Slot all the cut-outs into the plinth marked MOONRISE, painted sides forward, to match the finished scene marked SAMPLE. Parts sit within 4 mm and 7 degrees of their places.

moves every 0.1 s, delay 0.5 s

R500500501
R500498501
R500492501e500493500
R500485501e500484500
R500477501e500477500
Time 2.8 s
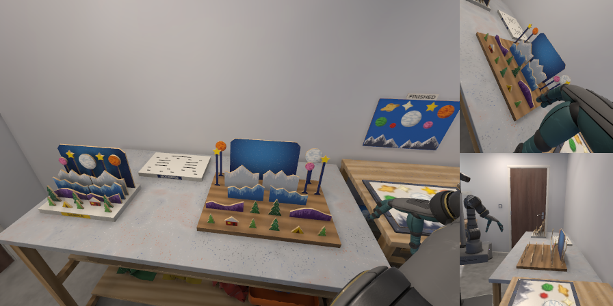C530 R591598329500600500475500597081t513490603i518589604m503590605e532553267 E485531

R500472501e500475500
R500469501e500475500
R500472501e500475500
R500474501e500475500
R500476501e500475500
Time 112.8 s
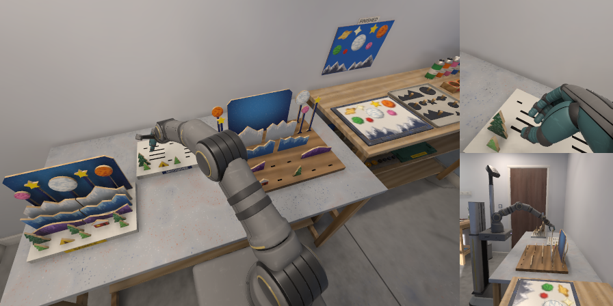C549 R424655395457589488479503598017t513524605i518554605m503554605e497580320 E482549

R562500478503498490500
R561501476503498490500
R561502477503497489500
R562502480503497489500
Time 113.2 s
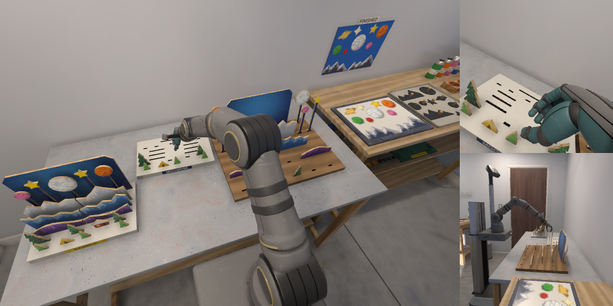C549 R449652393465593491477501597017t513524605i518554605m503554605e511568317 E482549

R563503484503498489500
R564504488503498489500
R564506490502498490500
R563510491502498492500
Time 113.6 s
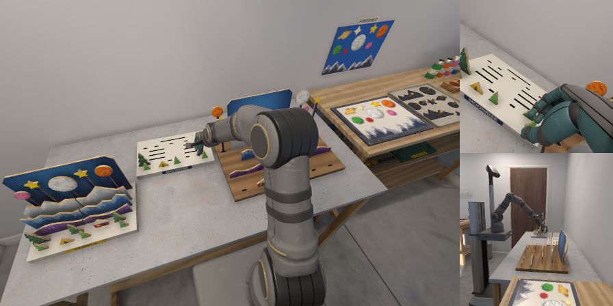C549 R472652385477597494475500597017t513524605i518554605m503554605e522558310 E482549

R562515488501499494500
R559520484
R554525480500500498500
R546526479
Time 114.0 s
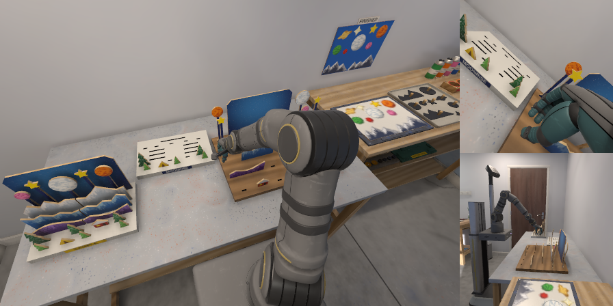C549 R496653379491600498472499596017t513524605i518554605m503554605e531554302 E482549

R532524484
R518518490500500500500
R507511496
hold
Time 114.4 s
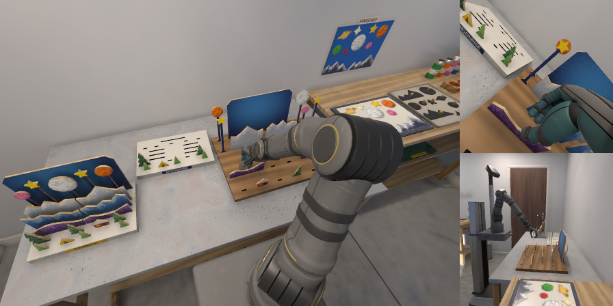C549 R519659374499600500470500595017t513524605i518554605m503554605e544554299 E482549

hold
hold
hold
hold
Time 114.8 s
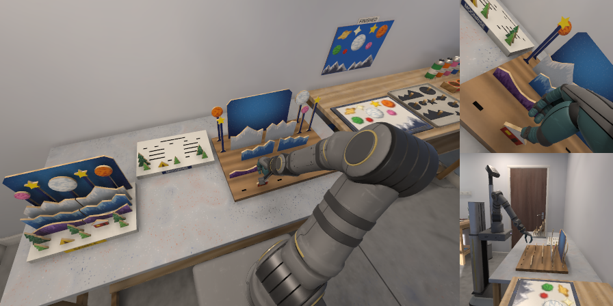C549 R532667367500600500470499595017t513524605i518554605m503554605e555558298 E482549

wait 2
R500508501
R500516501
R500521501
R500520501
R500513500
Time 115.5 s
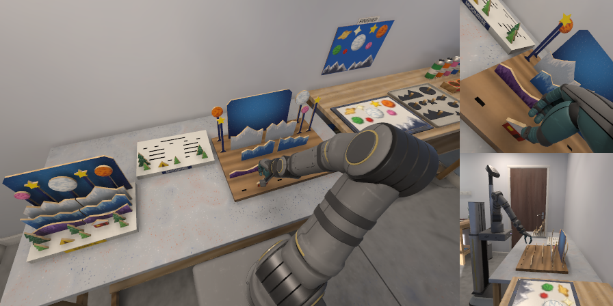C549 R533669367500600500470500595017t513524605i518554605m503554605e555559298 E482549

R500506500
hold
Rt500505499i500499500m501497500
Rt500507499i500497500m501495500
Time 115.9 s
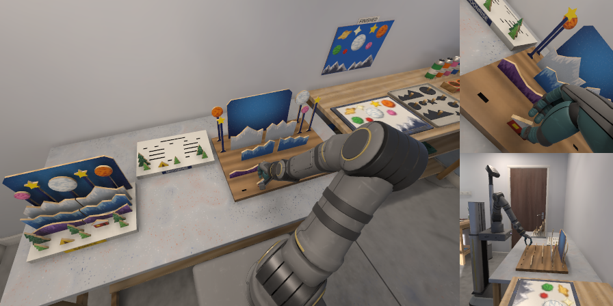C549 R533674367500600500470500595017t513524605i518554605m503554605e556561302 E482549

R500499501m500495500
Rt500504500i500496500m500495500
Rt500503500i500496500m500495500
Rt500503500m500495500
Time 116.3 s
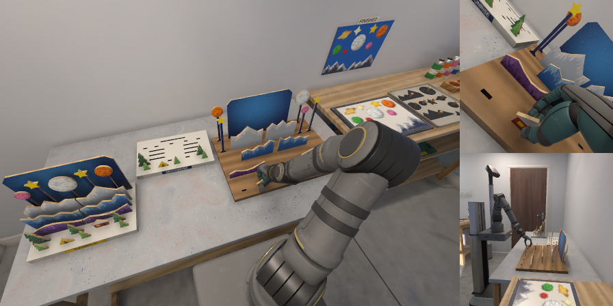C549 R532677367500600500470500595017t513524605i518554605m503553605e557563304 E482549

Rt500499500i500496500m500500499
Ri500496500m500501499
Ri500496500
Rt500505499i500500499m500498500
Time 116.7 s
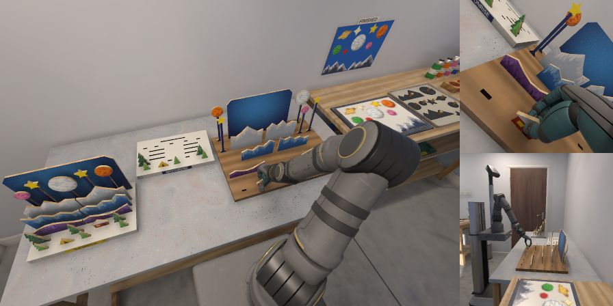C549 R532677367500600500470500595006t513531604i518550605m503548605e557563304 E482549

Rt501510497i500498498m500496499
hold
Rt501507498
hold
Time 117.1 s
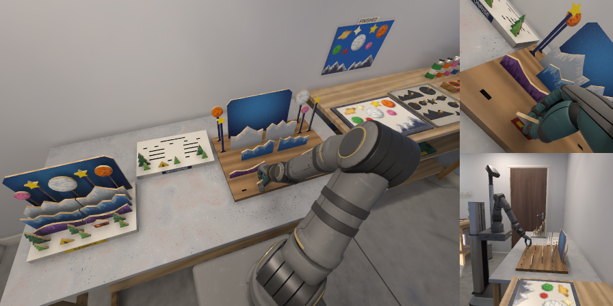C549 R532676367500600500470500595005t513529605i518546605m503547605e557563304 E482549

Ri499496499
Rt500506498
R500499500
R500492500
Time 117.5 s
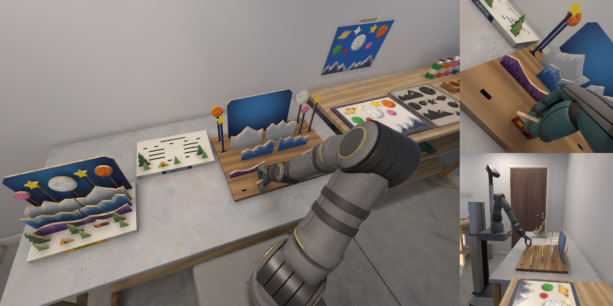C549 R532677367500600500470500595002t513532604i518547605m503546605e557563304 E482549

R499484501
R493480507
R486480515
R476479526
R467476535500501500500
R460473540
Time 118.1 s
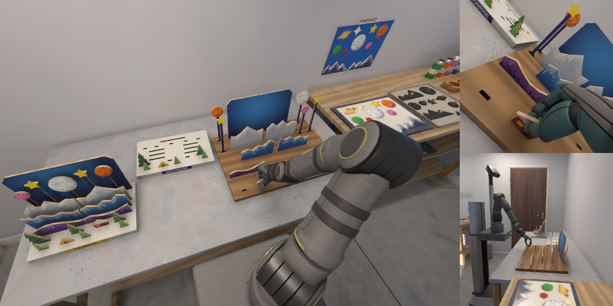C549 R533675367500600500470500595002t513532604i517547605m503546605e556562304 E482549

R456473541
R454474538500501500500
R451477535
R445482526500502500500
